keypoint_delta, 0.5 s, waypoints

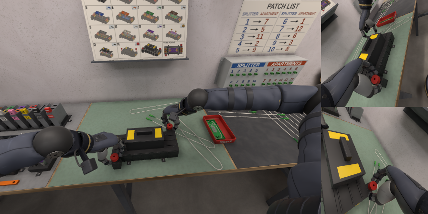R 46 447 420, 1 100 0, -68 1 73, 31, tips 14 24 124, 23 70 125, 6 70 125, -10 41 61, -22 40 55. L -173 447 262, 0 100 0, -60 0 -80, 30, tips 16 -25 124, 24 -69 125, 7 -70 125, -10 -42 57, -22 -41 52. Base. Head -20 39. Camera 519, 0 62 78, 100 0 0

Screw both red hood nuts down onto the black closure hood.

R501500502517500532476499469t501500500i500500500m500501500r500500502l500500504 L500499501535501487467501516t499501500i500499500m500500500r500501504l500501505 B500500500
